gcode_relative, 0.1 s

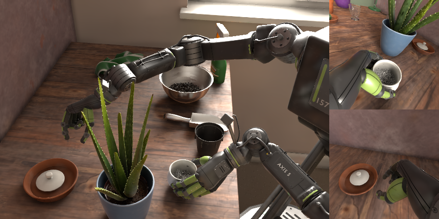R 600 -492 89, 46 31 -83, 63 -78 6, 20, tips 15 22 124, 15 71 125, 6 43 74, -10 40 66, -21 39 59. L 419 -217 44, 32 -71 -63, -91 -42 1, 79, tips 15 1 124, 20 -91 126, 4 -94 125, -13 -89 122, -27 -91 109. Camera 868 247 785, -50 -61 -62, -78 62 2

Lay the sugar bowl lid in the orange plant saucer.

T1 G91 G1 X-0.6 Y-0.2 Z0.2 A-0.2 B0.1 C0.0 S19.6
T2 G91 G1 X0.0 Y0.0 Z0.0 A0.0 B0.0 C0.0 S63.6
